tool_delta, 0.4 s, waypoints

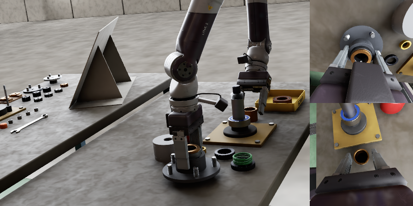R 235 485 1529, -30 76 -57, -88 1 47, 60. L 27 470 1161, -1 100 0, 45 0 89, 74. Base. Camera 520, -3 27 96, 99 12 0

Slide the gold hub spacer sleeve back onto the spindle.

R500499499499499499472 L499500494500500500489 B500500500
